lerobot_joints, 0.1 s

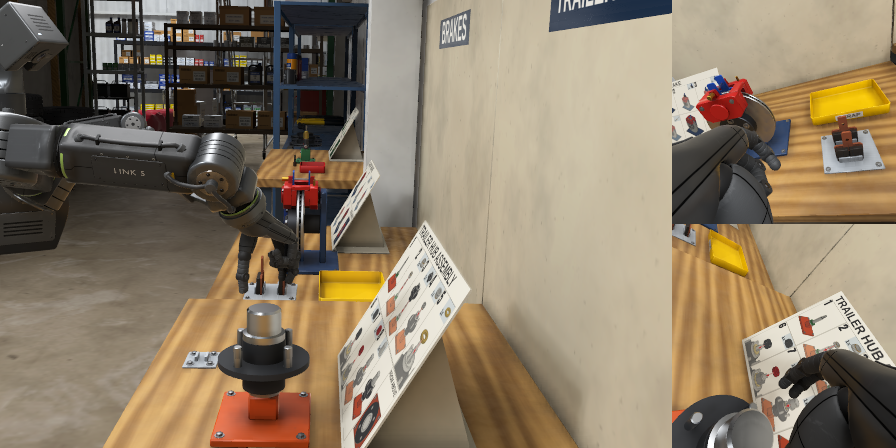R joints 56 120 -66 84 137 -63 -55, 290 -633 1062, 0 1 -100, 97 25 0, 67, tips 13 -1 104, 20 79 105, 5 79 105, -9 34 55, -18 33 50. L joints 64 79 -54 101 95 -60 20, 522 359 1042, -2 -34 -94, -100 8 -1, 37, tips 12 -5 95, 13 -73 96, 5 -36 62, -9 -34 55, -18 -33 49. Torso joints 709. Base. Camera -178 -1560 1368, 52 83 -21, 85 -53 2
{"right_j1.pos": 56.1, "right_j2.pos": 119.9, "right_j3.pos": -65.7, "right_j4.pos": 84.1, "right_j5.pos": 137.2, "right_j6.pos": -62.7, "right_j7.pos": -55.5, "right_grip.pos": 83, "right_thumb_x.pos": 12.7, "right_thumb_y.pos": -0.8, "right_thumb_z.pos": 104.0, "right_index_x.pos": 20.4, "right_index_y.pos": 79.1, "right_index_z.pos": 105.0, "right_middle_x.pos": 5.3, "right_middle_y.pos": 79.0, "right_middle_z.pos": 105.2, "right_ring_x.pos": -8.5, "right_ring_y.pos": 33.7, "right_ring_z.pos": 55.3, "right_little_x.pos": -18.1, "right_little_y.pos": 32.7, "right_little_z.pos": 50.0, "left_j1.pos": 63.7, "left_j2.pos": 79.3, "left_j3.pos": -53.7, "left_j4.pos": 100.5, "left_j5.pos": 94.6, "left_j6.pos": -59.9, "left_j7.pos": 20.1, "left_grip.pos": 46, "left_thumb_x.pos": 12.4, "left_thumb_y.pos": -4.9, "left_thumb_z.pos": 95.3, "left_index_x.pos": 13.0, "left_index_y.pos": -73.4, "left_index_z.pos": 96.2, "left_middle_x.pos": 5.3, "left_middle_y.pos": -36.3, "left_middle_z.pos": 62.1, "left_ring_x.pos": -8.5, "left_ring_y.pos": -33.6, "left_ring_z.pos": 55.4, "left_little_x.pos": -18.2, "left_little_y.pos": -33.5, "left_little_z.pos": 49.4, "t1.pos": 708.6, "forward.pos": 0.0, "left.pos": 0.0, "turn_left.pos": 0.0}

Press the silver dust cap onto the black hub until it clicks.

{"right_j1.pos": 54.9, "right_j2.pos": 120.6, "right_j3.pos": -63.5, "right_j4.pos": 87.9, "right_j5.pos": 136.1, "right_j6.pos": -61.1, "right_j7.pos": -51.7, "right_grip.pos": 83, "right_thumb_x.pos": 12.7, "right_thumb_y.pos": 0.2, "right_thumb_z.pos": 104.0, "right_index_x.pos": 20.3, "right_index_y.pos": 78.8, "right_index_z.pos": 105.0, "right_middle_x.pos": 4.8, "right_middle_y.pos": 78.7, "right_middle_z.pos": 105.3, "right_ring_x.pos": -8.6, "right_ring_y.pos": 33.9, "right_ring_z.pos": 55.1, "right_little_x.pos": -17.8, "right_little_y.pos": 32.7, "right_little_z.pos": 50.1, "left_j1.pos": 63.7, "left_j2.pos": 79.3, "left_j3.pos": -53.7, "left_j4.pos": 100.5, "left_j5.pos": 94.7, "left_j6.pos": -59.9, "left_j7.pos": 20.1, "left_grip.pos": 46, "left_thumb_x.pos": 12.4, "left_thumb_y.pos": -4.8, "left_thumb_z.pos": 95.3, "left_index_x.pos": 13.1, "left_index_y.pos": -73.4, "left_index_z.pos": 96.3, "left_middle_x.pos": 5.3, "left_middle_y.pos": -36.4, "left_middle_z.pos": 61.5, "left_ring_x.pos": -8.6, "left_ring_y.pos": -33.7, "left_ring_z.pos": 55.4, "left_little_x.pos": -18.0, "left_little_y.pos": -33.4, "left_little_z.pos": 49.5, "t1.pos": 708.6, "forward.pos": 0.0, "left.pos": 0.0, "turn_left.pos": 0.0}
